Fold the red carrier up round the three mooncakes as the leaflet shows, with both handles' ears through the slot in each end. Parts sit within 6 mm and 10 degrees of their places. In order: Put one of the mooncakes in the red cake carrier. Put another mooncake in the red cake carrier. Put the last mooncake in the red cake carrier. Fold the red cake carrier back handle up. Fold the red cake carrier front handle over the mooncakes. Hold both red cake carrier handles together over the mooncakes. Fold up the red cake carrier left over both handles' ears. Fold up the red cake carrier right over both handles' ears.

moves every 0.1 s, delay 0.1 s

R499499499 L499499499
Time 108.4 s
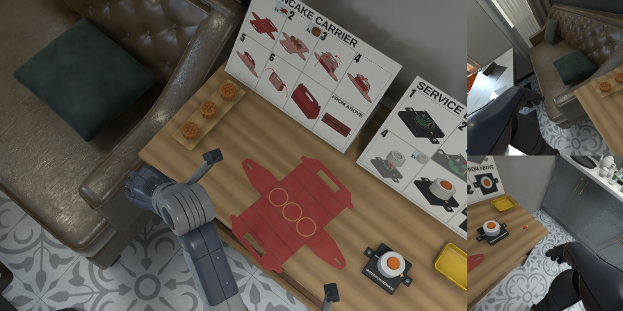C568 R548768261489596526591520465096t515488623i521606624m504606625r487607622l472604602e553706184 L466747330509599508581498442096t515512623i521394624m504394625r487393622l472396602e510737251

B501504503
B505513510
B510526519
B515538528
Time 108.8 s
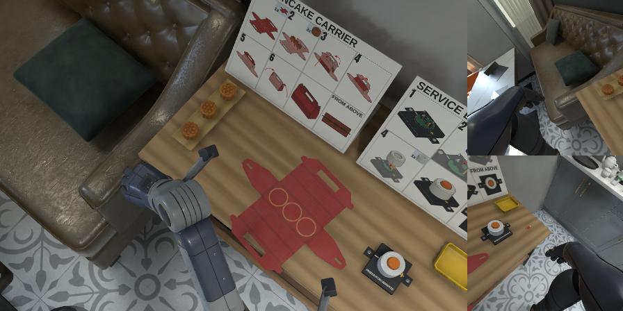C568 R547768266488596527592520467096t515488623i521606624m504606625r487607622l472604602e553706188 L463746333508599509582498443096t515512623i521394624m504394625r487393622l472396602e509737254

B518547535
B519553540
B520556542
B520555541
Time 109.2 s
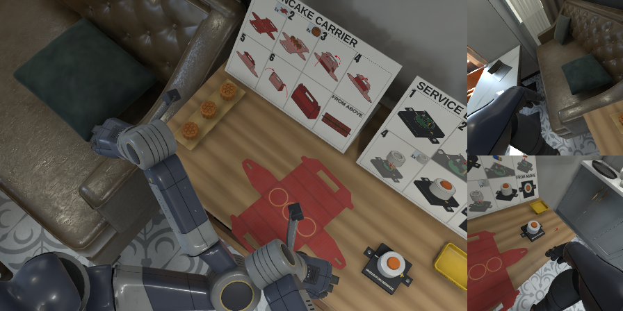C568 R537768297486596525595520476096t515488623i521606624m504606625r487607622l472604602e550706221 L447747356507599509588498452096t515512623i521394624m504394625r487393622l472396602e499737282

B518551538
B515544533
L500499497 B512534525
R501499496 B509522516
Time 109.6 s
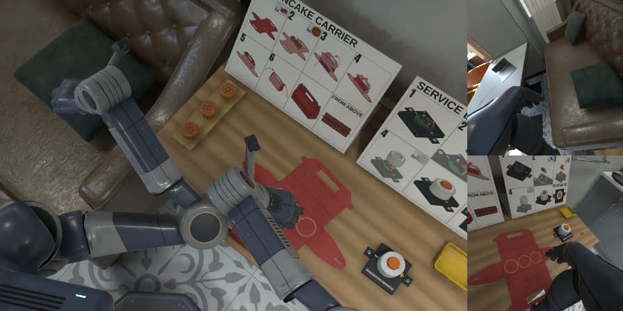C568 R518768334483596522597520488096t515488623i521606624m504606625r487607622l472604602e543706257 L421747381507599510593497463096t515512623i521394624m504394625r487393622l472396602e485737311

B504510507
hold
hold
hold
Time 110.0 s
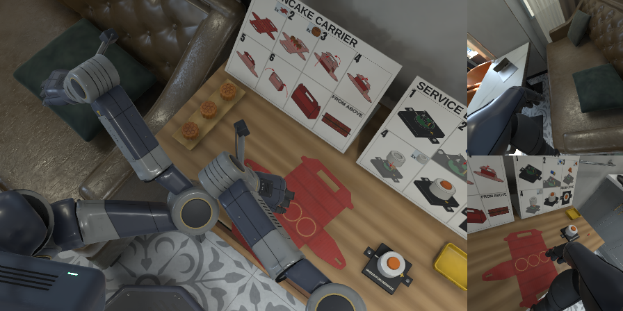C568 R515768339483596523597520490096t515488623i521606624m504606625r487607622l472604602e540706266 L417747384506599510594498465096t515512623i521394624m504394625r487393622l472396602e481737318

hold
hold
hold
hold
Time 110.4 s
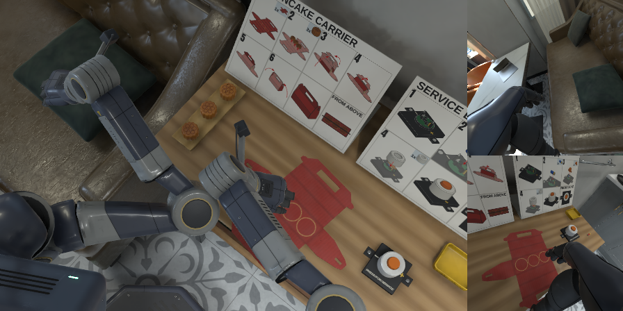C568 R515768339483596522597520490096t515488623i521606624m504606625r487607622l472604602e540706266 L417747384506599510594498465096t515512623i521394624m504394625r487393622l472396602e481737319

hold
hold
Li501500500r500507501l500501500
Li502500500m501500500r500533498l502518507
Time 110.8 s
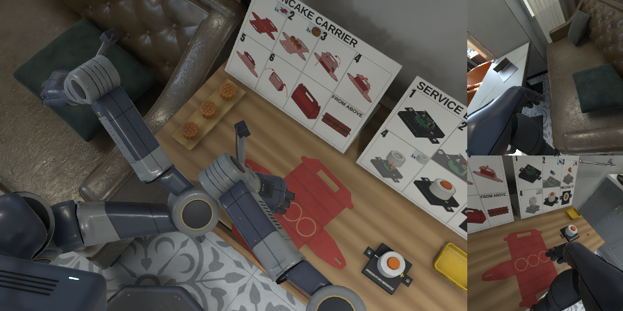C568 R515768339483596523597520490096t515488623i521606624m504606625r487607622l472604602e540706266 L417747384506599510594498465096t515512623i521394624m504394625r487393622l472396602e481737319

Lm502500500r502561474l505549500
Li502500500r502554453l507562474
Lr504529453l505542454
Lr502506474l503513462
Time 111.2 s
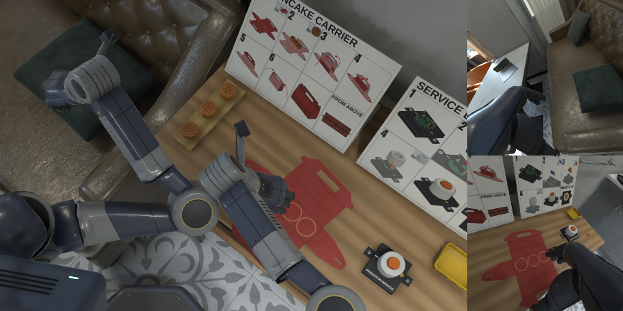C568 R515768339483596523597520490096t515488623i521606624m504606625r487607622l472604602e540706266 L417747384506599510594498465096t515512623i524395624m506394625r490458586l478457590e481737319

Lr500501491l501500483
Lr500500495l501500494
Rm500499500 Lr500499496l500500496
Ri498500500m500488501r500494501l500499500 Lr500500498l500500498
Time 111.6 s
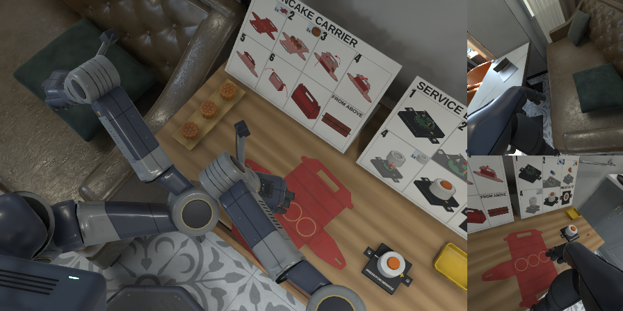C568 R515768339483596523597520490096t515488623i521606624m504606625r487607622l472604602e540706266 L417747384506599510594498465096t515512623i524395624m506394625r490460568l479461561e481737319

Ri496500500m500457488r500467498l502482507 Lr500500499l500500499
Ri495500500m501442464r502439474l505451500
Rm502458455r502446453l507438474
Ri498500500m502482467r504471453l505458454
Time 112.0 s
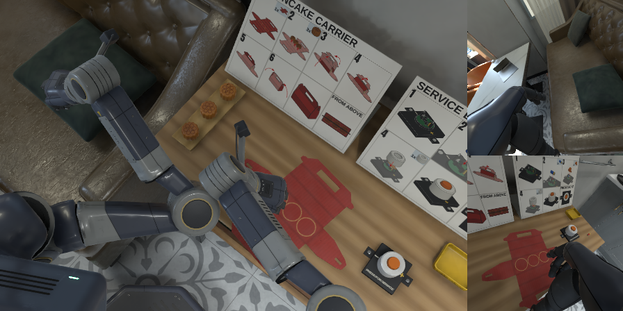C568 R515768339483596523597520490076t515488623i517605624m505552601r487554607l474566608e540706266 L417747384506599510594498465096t515512623i524395624m506394625r490460566l479461560e481737319

Rm501496486r502494474l503487462
Rm500498493r500499492l501500483
Rr500500495l501500494
Rm500500497r500500496l500500496
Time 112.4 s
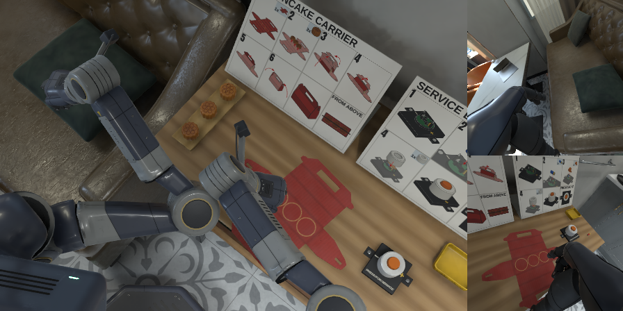C568 R515768339483596523597520490072t515488623i515605624m506544576r490540570l479539563e540706266 L417747384506599510594498465096t515512623i524395624m506394625r490460566l479461560e481737319

R498501500501501502500r500500498l500500498
R494504500501502505500r500500499l500500499
R490507500502503509500e503503497
R487509501503504513500e504503495
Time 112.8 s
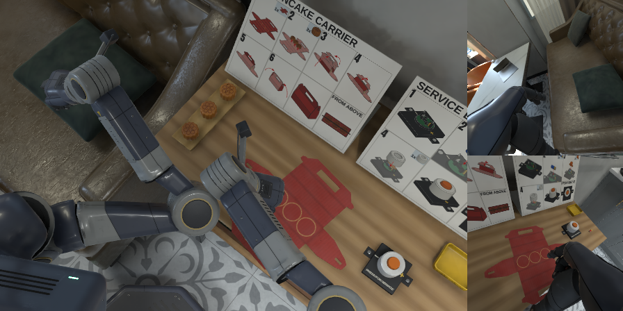C568 R514769339479595524596524489072t515488623i515606624m506544575r490540567l479539560e541707266 L417747384506599510594498465096t515512623i524395624m506394625r490460566l479461560e481737319

R483511502504506517500r500501499e506507494
R479511503505509521500e507511494
R475509504506512525500e508512492
R472505506506515529500e509511489
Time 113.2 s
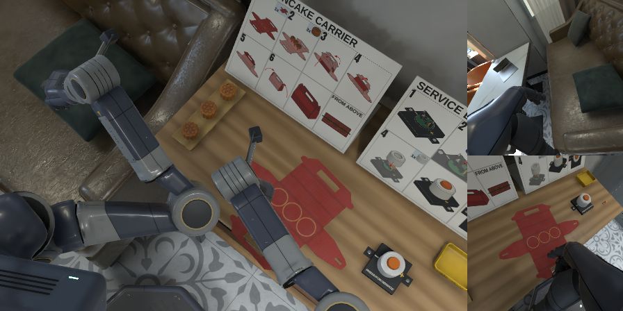C568 R504774342456583534583552480072t515488623i515606624m506544575r490540566l479539560e543710264 L417747384506599510594498465096t515512623i524395624m506394625r490460566l479461560e481737319

R470500508506518533500e509514489
R472493512506521536500e510517487
R475486515506524539500e510516485
R482478518505528542500e510518483
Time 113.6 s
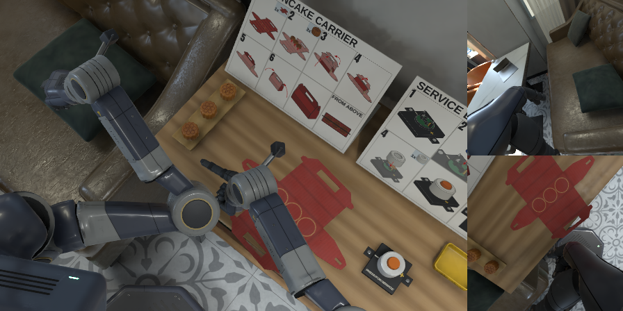C568 R492773346436555554546583469072t515488623i515606624m506544575r490540566l479539560e547716259 L417747384506599510594498465096t515512623i524395624m506394625r490460566l479461560e481737319

R491470521504532545500e510520481
R503464524502535548500e509523481
R519461526500536550500e509523480
R536462525499538552500e507522479
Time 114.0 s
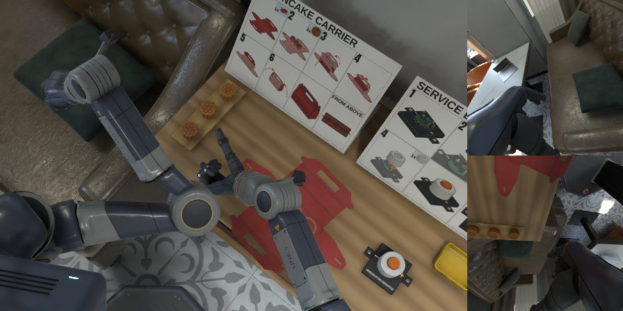C568 R490756359455505589457587474072t515488623i515606624m506544575r490540566l479539560e551723251 L417747384506599510594498465096t515512623i524395624m506394625r490460566l479461560e481737319

R552466521498540554500e506525476
R566473515497541556500e505526474
R579484508497542557500e503525475
R587498498496542558500
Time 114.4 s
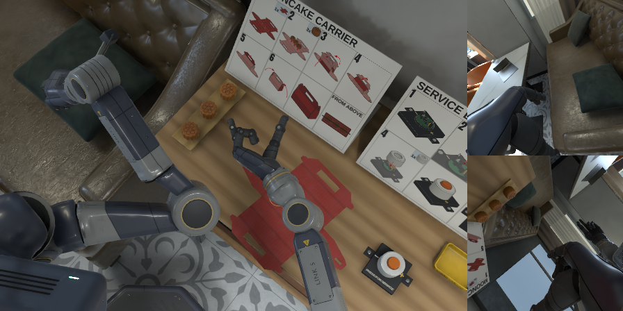C568 R518743368518497598404523518072t515488623i515606624m506544575r490540566l479539560e554732240 L417747384506599510594498465096t515512623i524395624m506394625r490460566l479461560e481737319

R589512487496541558500
R586526476496540558500
R579539467496540557500e496525477
R567549459496539555500
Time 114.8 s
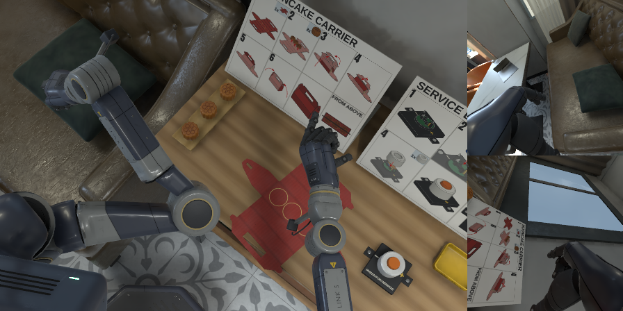C568 R558752360558541571447452570072t515488623i515606624m506544575r490540566l479539560e554741229 L417747384506599510594498465096t515512623i524395624m506394625r490460566l479461560e481737319

R552556452495537553500
R538557449495535550500
R526543453496530542500e492518484
R517525460496523533500e492517487
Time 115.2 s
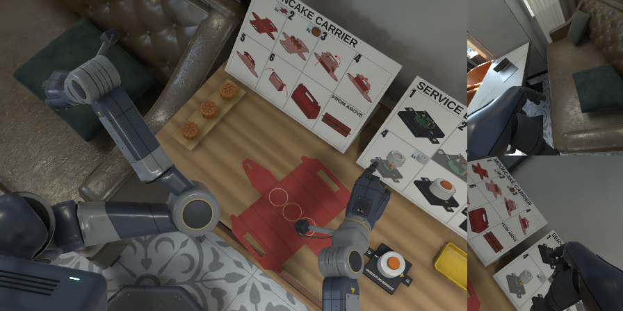C568 R579778338536585539533449579072t515488623i515606624m506544575r490540566l479539560e551752219 L417747384506599510594498465096t515512623i524395624m506394625r490460566l479461560e481737319

R510515465497516528500e492516489
R503511469498512525500e493513490
R498508473498509523500e493511491
R494506477499506521500e493510493
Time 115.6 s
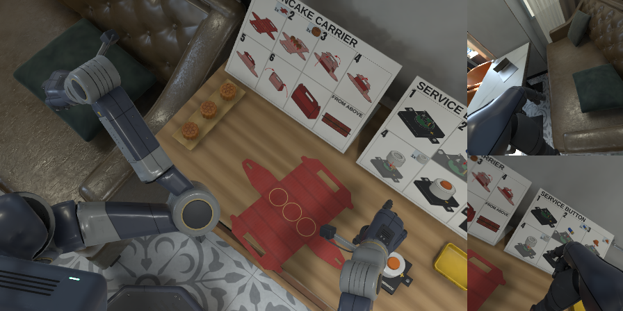C568 R581785323505595531568474568072t515488623i515606624m506544575r490540566l479539560e547759213 L417747384506599510594498465096t515512623i524395624m506394625r490460566l479461560e481737319

R492503480500504518500e494509494
R492501484500502515500e495508495
R492500487500501513500e496506497
R493499490500500510500e496505498
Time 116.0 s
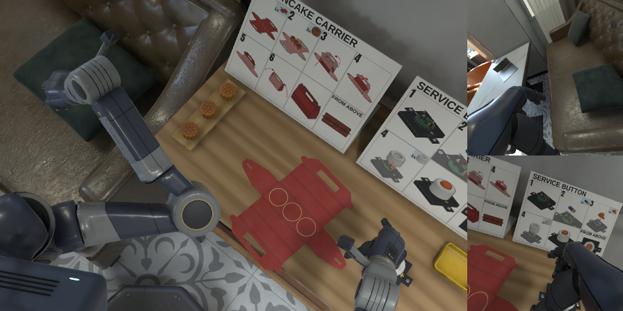C568 R577787315482593531576493565072t515488623i515606624m506544575r490540566l479539560e544763209 L417747384506599510594498465096t515512623i524395624m506394625r490460566l479461560e481737319

R494498493501500507500
R495498496501500504500
R497499498500500502500
hold
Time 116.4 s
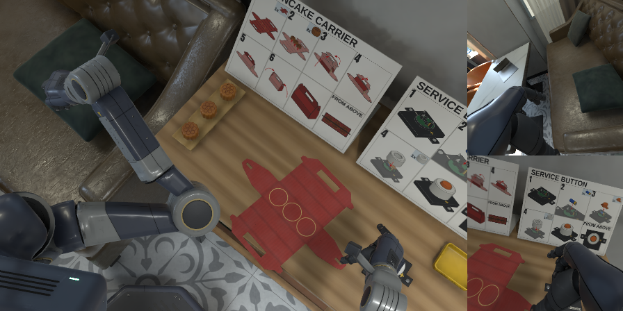C568 R575786312473591533576500565072t515488623i515606624m506544575r490540566l479539560e542765208 L417747384506599510594498465096t515512623i524395624m506394625r490460566l479461560e481737319

hold
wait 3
R498498500
hold
R498499500
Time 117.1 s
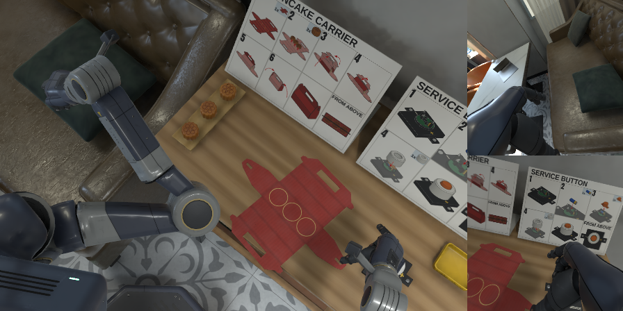C568 R575786312473591532576500565072t515488623i515606624m506544575r490540566l479539560e542765208 L418747384506599510594498465096t515512623i524395624m506394625r490460566l479461560e481737319

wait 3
L499499501501500500500
L498497504503500500500e497505506
L498494508505501500500e496509509
L499491512507501500500e495512511
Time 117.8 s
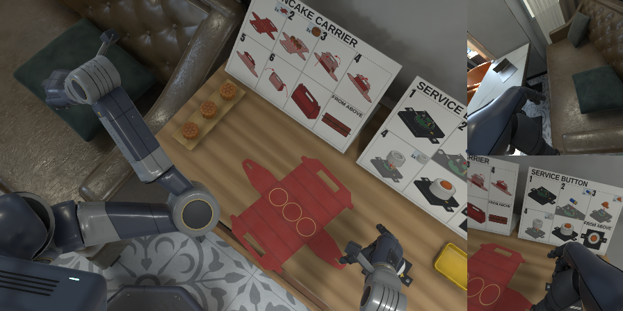C568 R575786312473591532576500565072t515488623i515606624m506544575r490540566l479539560e542765208 L417746385506599512594499465096t515512623i524395624m506394625r490460566l479461560e480738320

L499489515509502500500e493515514
L499487517510503500500e490519519
L501484519511505501500e487523521
L504483522512507502500e483526523
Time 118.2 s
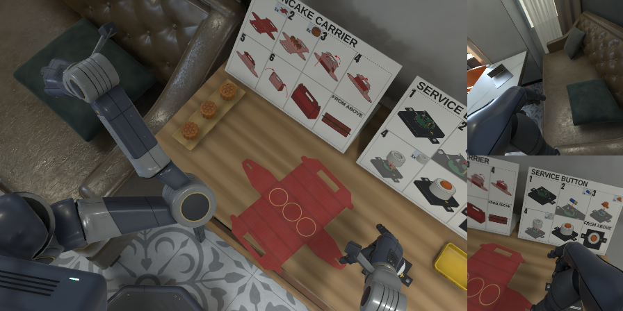C568 R575786312473591532576500565072t515488623i515606624m506544575r490540566l479539560e542765208 L418741392506597525592504462096t515512623i524395624m506394625r490460566l479461560e477745326

L507483523513509504500e479529522
L511485523512511505500e475531522
L515488522510514507500e471531522
L520495521508517509500e467532520
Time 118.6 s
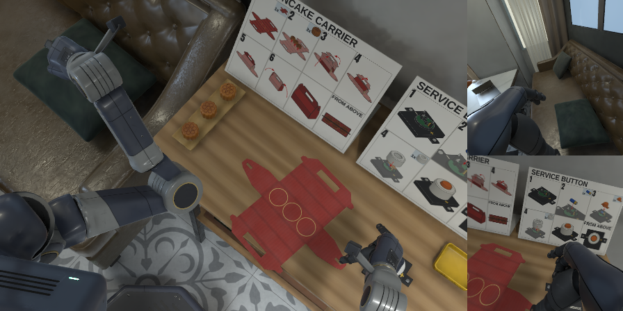C568 R574786312473591532576500565072t515488623i515606624m506544575r490540566l479539560e542765208 L422734403505591541586517452096t515512623i524395624m506394625r490460566l479461560e468757336

L525504519505519510500e462533518
L529515515500521511500e459533515
L531528511496523512500e456532510
L532541506491524512500e454532505
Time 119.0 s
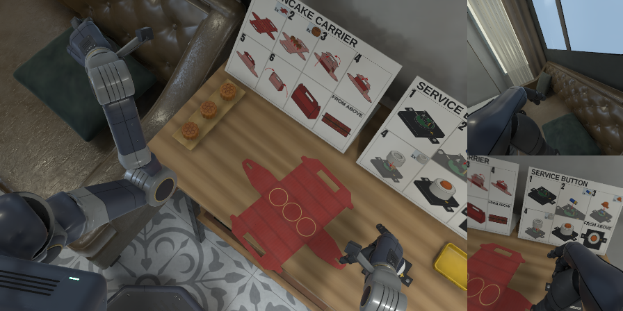C568 R575786312473591532576500565072t515488623i515606624m506544575r490540566l479539560e542765208 L433735411503589546565533432096t515512623i524395624m506394625r490460566l479461560e452772345

L530553499487524512500e453530499
L525559494486522510500e452528495
L516556494490519507500e453524492
L508545498496514502500e456520490
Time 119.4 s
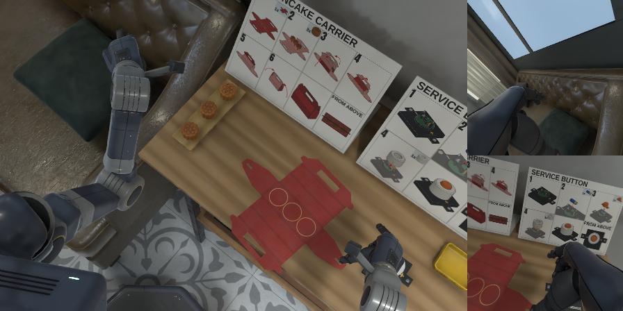C568 R574786312473591532576500565072t515488623i515606624m506544575r490540566l479539560e542765208 L446757411499596530531528409096t515512623i524395624m506394625r490460566l479461560e431785345

L505534502500509498500e460515489
L505528503502507495500e464512488
L506528500501507492500e467511485
L508529495500506490500e471510482
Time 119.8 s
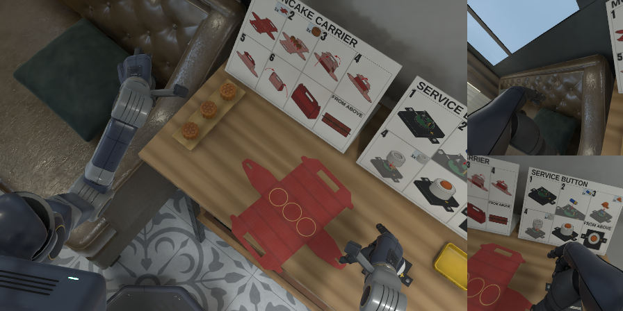C568 R574786312473591532576500565072t515488623i515606624m506544575r490540566l479539560e542765208 L450775412503596527515526405096t515512623i524395624m506394625r490460566l479461560e413792340

L511528491498505489500e475509480
L513527487496505488500e480507480
L513524485496505487500e483507480
L514521484495504487500e486506482
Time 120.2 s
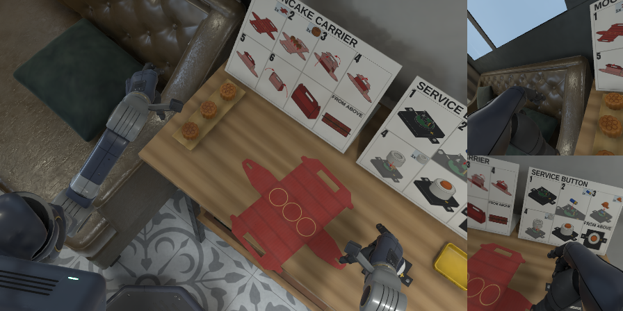C568 R574786312473591532576500565072t515488623i515606624m506544575r490540566l479539560e542765208 L455788408521595523511521403096t515512623i524395624m506394625r490460566l479461560e402796331

L514517484495503487500e490504484
L513513485495502488500e493504485
L512510486495501489500e495503487
L511507488496501490500e496502489
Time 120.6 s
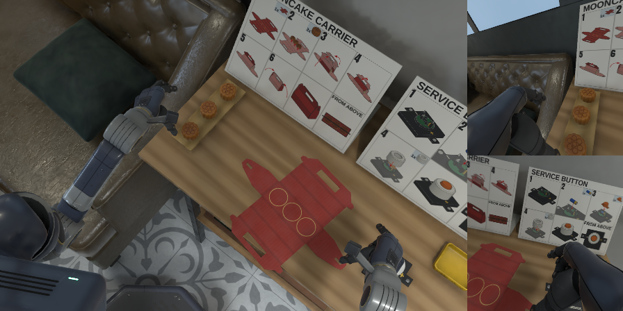C568 R574786312473591532576500565072t515488623i515606624m506544575r490540566l479539560e542765208 L463796401540591514509512401096t515512623i524395624m506394625r490460566l479461560e397799323

L509505490497501492500e497502491
L506504492497501494500e498501495
L503502495e499500497
L501500498499500498500e500500499
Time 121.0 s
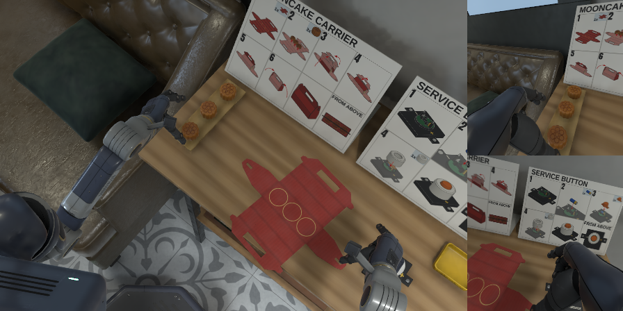C568 R574786312473591532576500565072t515488623i515606624m506544575r490540566l479539560e542765208 L468798396551585509509505401096t515512623i524395624m506394625r490460566l479461560e396799319

L500500499500500499500e499500501
Le499500502
hold
hold
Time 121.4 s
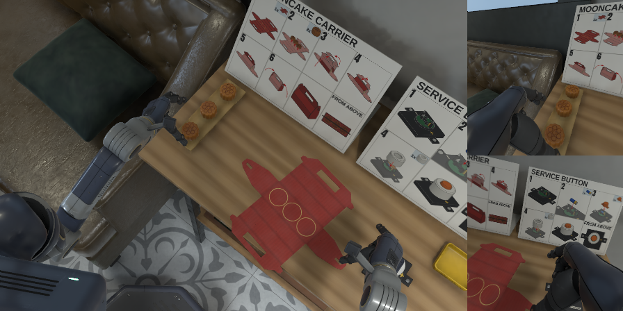C568 R574786312473591532576500565072t515488623i515606624m506544575r490540566l479539560e542765208 L468798396552585508509504401096t515512623i524395624m506394625r490460566l479461560e395800318

hold
L499499499
L498499499
L498499499
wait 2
Rt500504501i500496501 L499503499t500496501i500507501m500504500
